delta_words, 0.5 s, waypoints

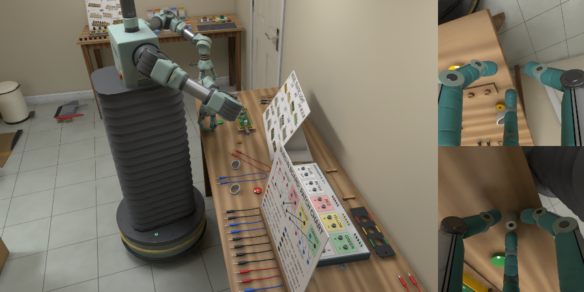R -88 986 1535, 0 100 0, -67 0 74, 30, tips 0 -23 146, 20 11 147, -19 11 146. L -116 940 1981, 0 100 0, -38 0 92, 41, tips 0 29 146, 25 -14 146, -25 -14 146. Base. Camera 1016, -2 58 81, 100 4 0

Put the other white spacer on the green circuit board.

R down 9 tipaway 0 close 5t500504500i496498500m503498500 L right 0t500500500i500500500m500500500 B500500500
